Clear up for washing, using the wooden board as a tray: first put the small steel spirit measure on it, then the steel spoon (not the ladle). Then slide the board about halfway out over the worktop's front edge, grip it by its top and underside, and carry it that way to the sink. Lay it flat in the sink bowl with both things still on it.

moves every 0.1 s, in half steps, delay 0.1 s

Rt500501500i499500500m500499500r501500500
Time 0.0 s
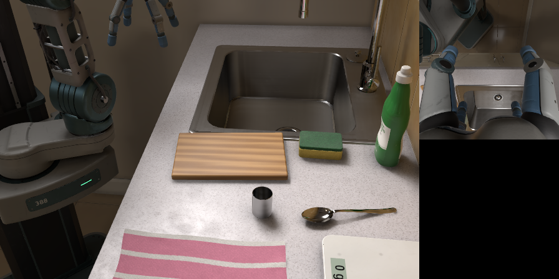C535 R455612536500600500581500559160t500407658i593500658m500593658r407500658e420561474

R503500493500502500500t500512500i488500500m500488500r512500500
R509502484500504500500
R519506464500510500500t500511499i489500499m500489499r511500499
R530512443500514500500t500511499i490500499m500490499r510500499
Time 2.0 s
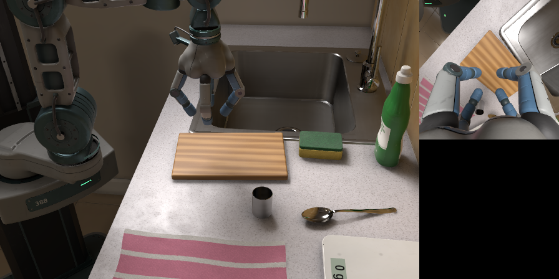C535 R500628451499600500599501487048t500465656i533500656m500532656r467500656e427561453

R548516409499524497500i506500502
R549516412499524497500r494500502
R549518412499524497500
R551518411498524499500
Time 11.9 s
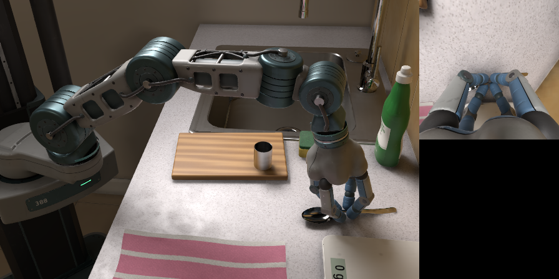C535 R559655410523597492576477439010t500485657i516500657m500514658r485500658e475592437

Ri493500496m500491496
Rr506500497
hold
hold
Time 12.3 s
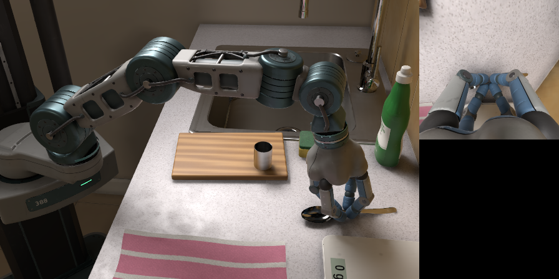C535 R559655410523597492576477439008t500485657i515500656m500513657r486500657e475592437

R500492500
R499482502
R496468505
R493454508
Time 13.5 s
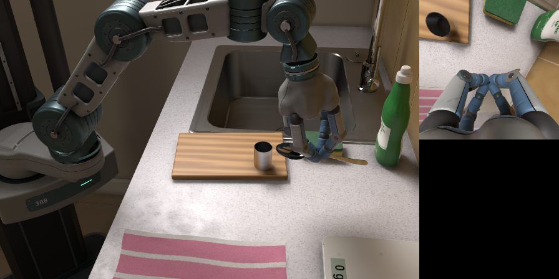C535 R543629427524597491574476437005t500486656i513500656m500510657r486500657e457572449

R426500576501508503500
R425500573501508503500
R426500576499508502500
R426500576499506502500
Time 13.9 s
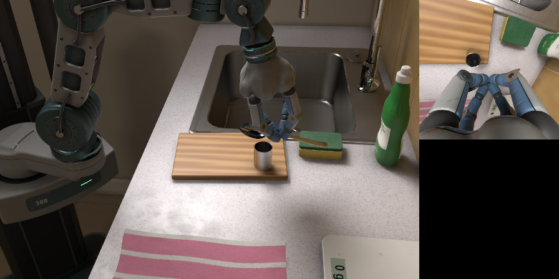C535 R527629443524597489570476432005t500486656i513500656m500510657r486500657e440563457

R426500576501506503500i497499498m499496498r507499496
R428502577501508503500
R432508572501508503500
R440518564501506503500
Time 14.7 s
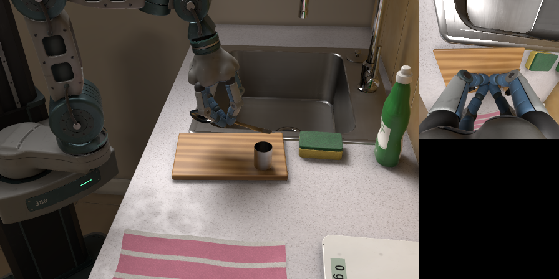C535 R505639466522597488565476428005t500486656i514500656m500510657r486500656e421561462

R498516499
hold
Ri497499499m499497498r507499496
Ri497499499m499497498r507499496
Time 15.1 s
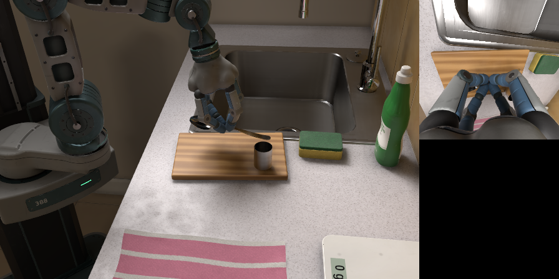C535 R505641466522597488565477428005t500486656i514500656m500510656r486500656e422561462

R500502500i497499499m499497499r507499497
R500510500i497499499m499497499r507499497
R500522500i497499498m499497498r507499496
R500530500i497499499m499496498r508499496
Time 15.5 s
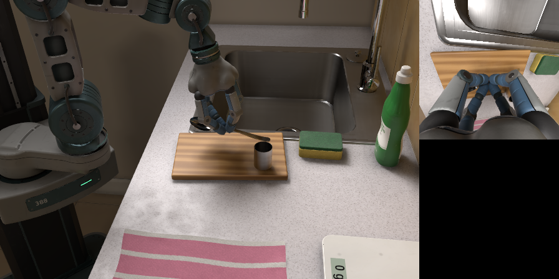C535 R505644466522597488565477428005t500486656i514500656m500511656r486500656e423561462

R500532500i497499498m499497498r508499496
R498528499i497499499m499497499r507499497
R500522500i497499499m499497499r507499497
R500516500i498498499m498497499r508499496
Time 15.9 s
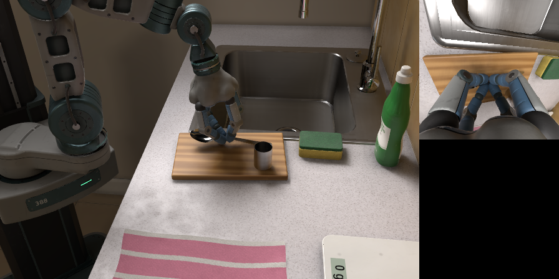C535 R505649466522597488565476428006t500486657i513500656m500511656r486500657e424561463

R500514500500502500500i498499500m499498499r506499497
Rt500501500i499500500m500499500r502500499
R498502499t500499500i501500500m500501500r499500500
R500500500t500497500i503500500m500503500r497500500
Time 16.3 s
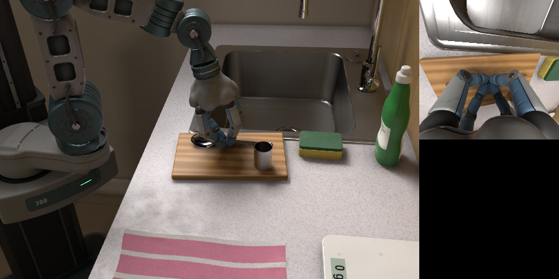C535 R505651466522597488564476427007t500485657i514500656m500511657r485500657e425561463

R498498499t500500499i501500500m500501500r499500500
R500496500t500499500i502500500m500502500r498500500
R500492500t500491500i510500500m500513500r491500500
R500484500t500483500i514500501m500518500r486500500
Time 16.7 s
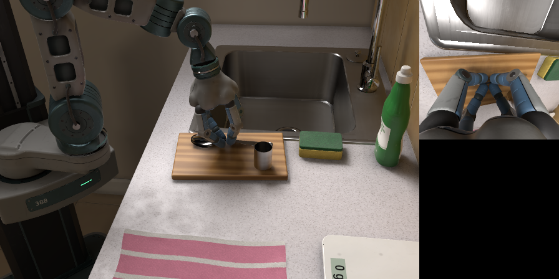C535 R505650466522597488565476427016t500481657i518500656m500516657r481500657e424561463

R500474500t500493500i506500501m500508501r495500500
R500456500t500489500i513500501m500514501r488500500
R500444500t500481501i522500501m500522501r478500501
R500452500t500471500i532500500m500532500r467500500
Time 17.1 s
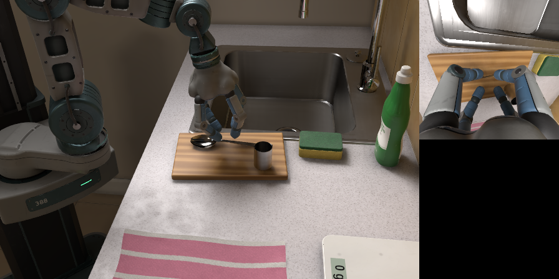C535 R505641466522597488565476427053t500463658i535500658m500535658r465500658e422561462

R500468500t500474500i529500500m500529500r471500500
R500486500
hold
hold
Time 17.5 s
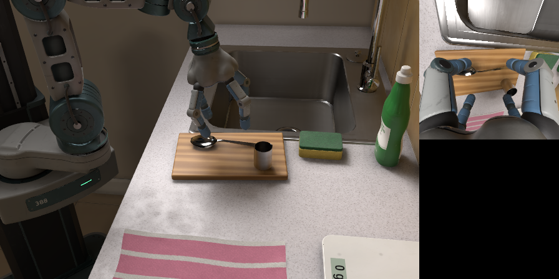C535 R505637466522597488565477427106t500437658i562500658m500562658r438500658e421561462

hold
hold
R508498501501496498500
R528496505503492497500
R555496509504484495500e539500490
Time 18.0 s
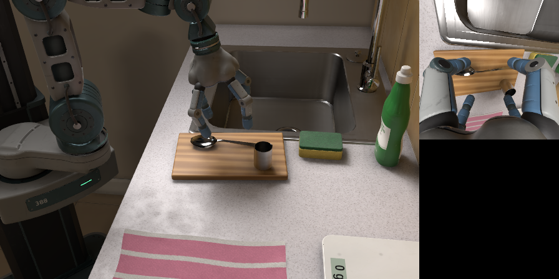C535 R507636467523597490566476429107t500437658i563500658m500563658r437500658e423561462

R576496514505476493500e555502481
R592498518508470490500e563508478
R599502521512466487500e569514474
R599508521512466486500e568522470
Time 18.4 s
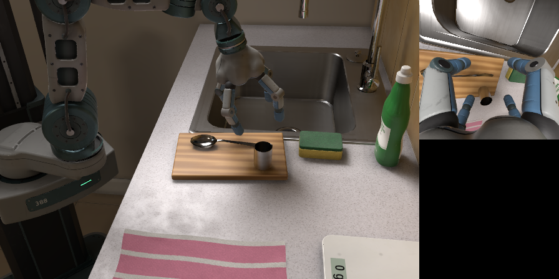C535 R526636471530595500579476443107t500437658i563500658m500563658r437500658e437563458

R591510520512466486500e562528469
R574512519510470485500e551530469
R557512514510476487500e537526472
R537510511508482490500e526522478
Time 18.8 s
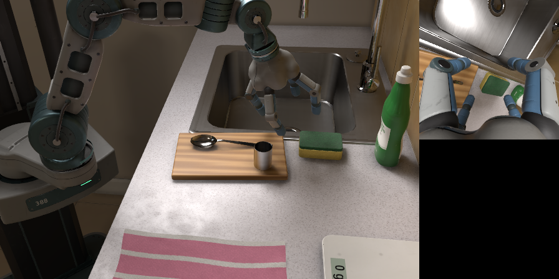C535 R544639475537592515587471460107t500437658i563500658m500564658r437500658e449569453

R519506506505488493500
R506502502
hold
hold
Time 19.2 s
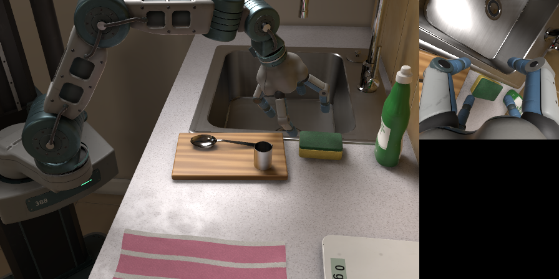C535 R546639476538591518588470463107t500437658i563500658m500564658r437500658e451570451

R500508500
R500518500
R500534500
R501544498
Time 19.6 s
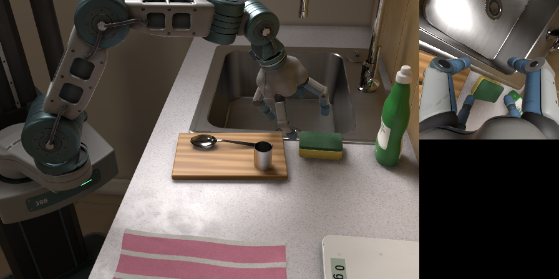C535 R546644476538591518588470463107t500437658i563500658m500564658r437500658e451571451

R499542497
R497532497500502500500
R494518489500504500500
R491506479500506500500
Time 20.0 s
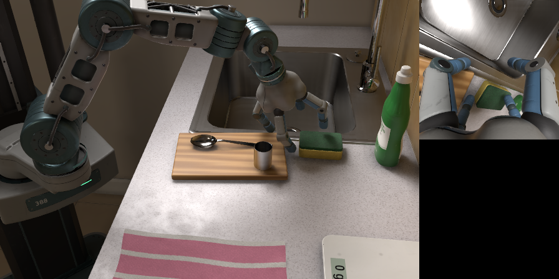C535 R545651475538591517588470462108t500437658i563500658m500564658r437500658e452572451

R491500468500512500500
R490502451499518502500
R485502429499522502500
R479504409497526503500
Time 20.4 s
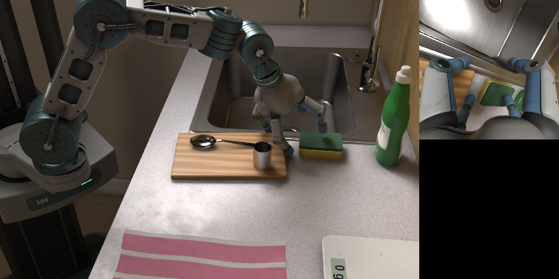C535 R545650472542589515581470450112t500432658i563500658m500564658r440500658e449570450

R471506391493528506500t500505500r496500500
R462508377490526509500t500509500r495500500
R452510364487522512500t500515500r494500500
R492496493501496498500t500516501i505500500m500505500r487500500
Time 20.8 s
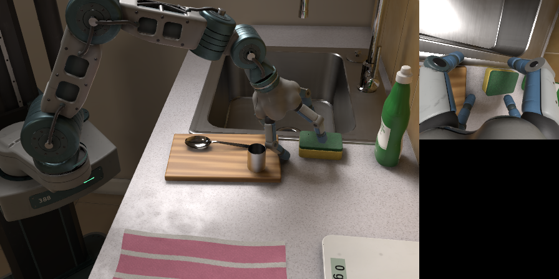C535 R545650465546588507564472428128t500416655i563500658m500564658r440500658e444568448

R493494506t500523502r487500499
Rt500511501r485500499
R495502502t500498501r488500499
R519514534t500496500r492500499
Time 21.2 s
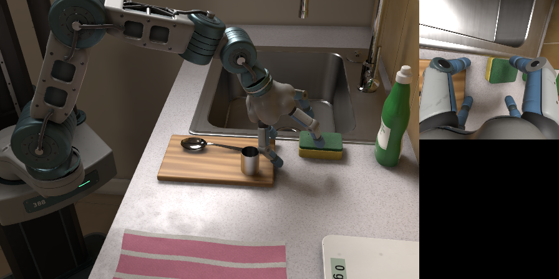C535 R543648462548587511567471432113t500436658i568500658m500568658r427500657e445568447

R511508526t500495500r501500500
R497502507r505500501
R501502503r506500501
R500502500r506500501
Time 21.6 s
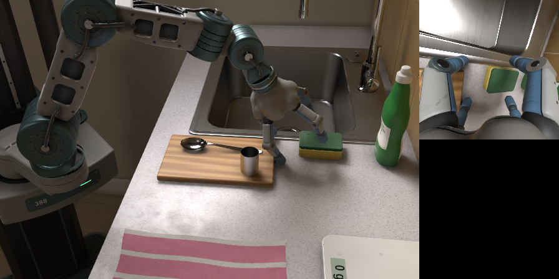C535 R545649466547588511570471435118t500431658i568500658m500568658r427500657e446569449

Rr505500501
R500500496r504500501
R500500496500498500500t500504500i496500500m500496500r506500500
R498500499499494502500
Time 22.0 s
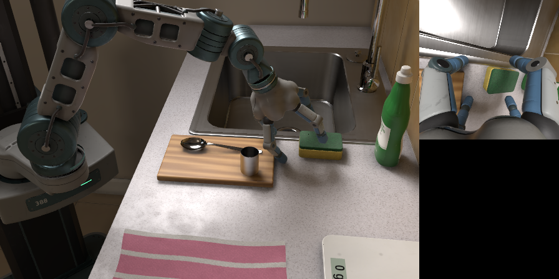C535 R544650466547588511570471435116t500432658i567500658m500568658r433500658e446569449

R495500502497492503500t500504500i496500500
R493502506497488503500i496500500m500496500r504500500
R493502508497486503500i499500500m500499500r501500500
R491502505497484503500t500505500i493500500m500494500r507500500
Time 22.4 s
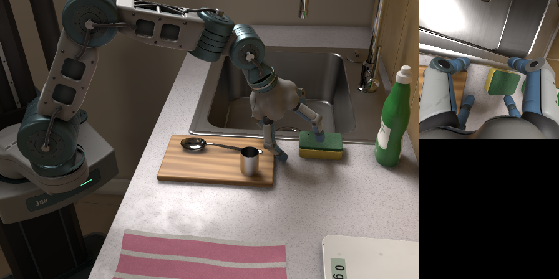C535 R543650467544589513576471442108t500436658i563500658m500563658r437500658e447569449

R491502505494484504500t500501500i501500500m500500499r499500500
R491502505494486504500i501500500
R493502508496486505500i503500500
R492502503497488503500m500501500
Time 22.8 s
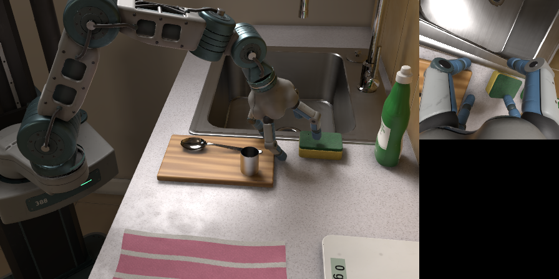C535 R541651469539591514583471452107t500437658i563500658m500563657r437500658e447569449

R490502498497492501500
R491502494
R495502491500502500500
R497502490500506500500
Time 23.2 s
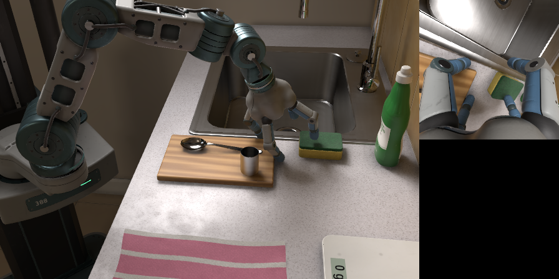C535 R539651468539591514585471455107t500437658i563500658m500563657r437500658e447569448

R498500488500506500500t500499500
R499500487500504500500
R497500486500504500500
R496500488500504500500
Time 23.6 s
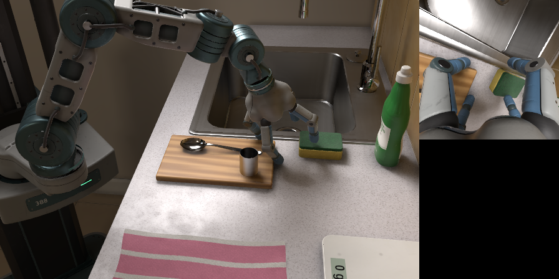C535 R539651465539591513583471452108t500436658i563500658m500563657r437500658e446569448

R498500488500504500500
R498502488499506502500t500500499
R496502488
R496500488500504500500
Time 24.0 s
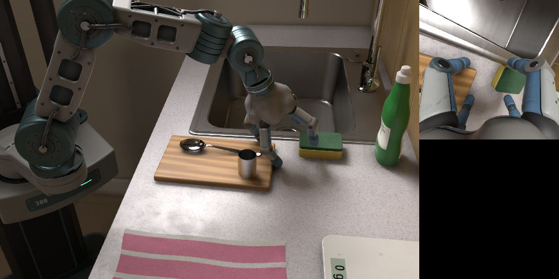C535 R539651463539591511581472449108t500436657i563500658m500563657r437500658e446569447

R498500488t500501500
R499500493500502500500r499500500
hold
hold
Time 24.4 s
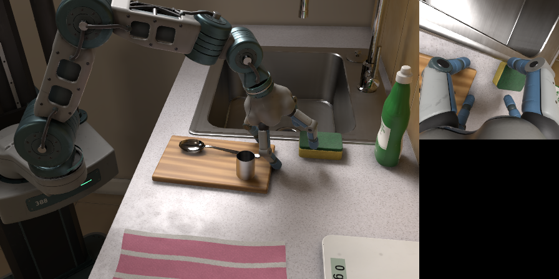C535 R539651461539591511580472447108t500436657i563500658m500563657r437500658e445568447

Rt500501501
R498500495500502500500
R496500488500506500500
R493500475500510500500r498500500
R490498466500514500500
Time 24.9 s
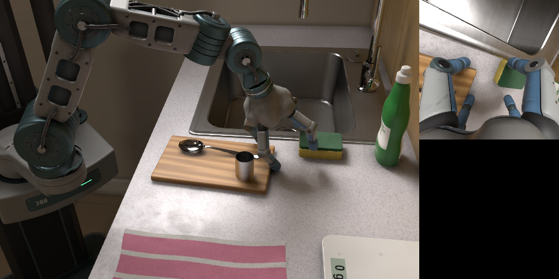C535 R538651459540591509577472443108t500436658i563500658m500563657r437500658e444568446

R486498460498518499500t500502500
R483500456498520499500
R481500456500520500500
R480500453500522500500r499500499
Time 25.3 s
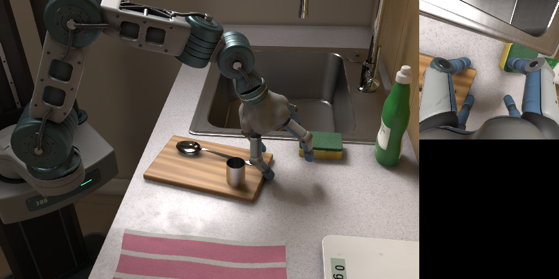C535 R535651450541591503568471433108t500437658i563500658m500563657r436500658e440567444

R478500454499522502500
R476500458499522502500
R474502457500522504500t500501499r499500500
R473502459500520504500
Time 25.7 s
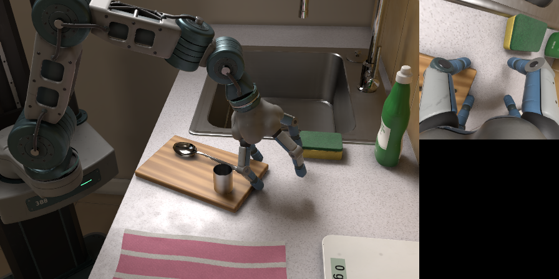C535 R530651440539592496556473422107t500437658i563500658m500563657r436500657e437565442

R473502459501520507500
R471502460501520509500t500501500
R470502462501522509500
R469502464503522510500
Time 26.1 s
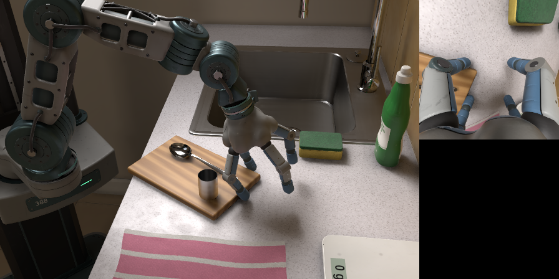C535 R524652431533594491544476414107t500437657i563500658m500563657r436500657e435565441

R467502465503520510500
R467502465503520508500r500500501
R464502466503522508500t500500501
R462504467503522508500
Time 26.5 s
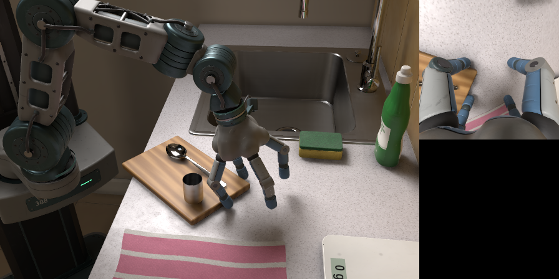C535 R516652423526596489531481407108t500437657i563500658m500563657r436500658e432564439

R462504472503520508500
R461504473503520508500
R463502474503518508500t500501500
R467502480504516506500
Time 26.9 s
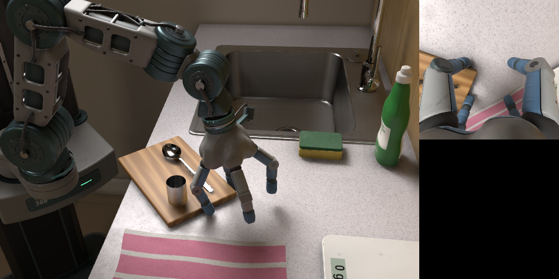C535 R508653417519597488517485403108t500436658i563500658m500563657r436500658e429564437

R476502486501512503500
R484500491501506503500r500500499
hold
Rt500501499
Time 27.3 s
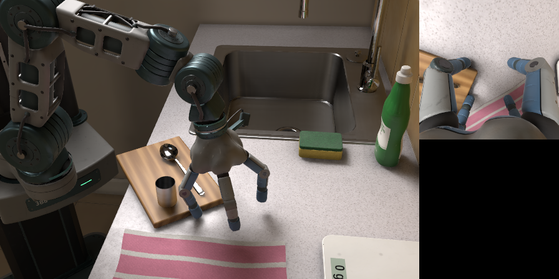C535 R504654415516598488512486402107t500437657i563500658m500563657r437500657e428563436

hold
hold
R494500498500502500500
R489500495500504500500
R480500492500508500500
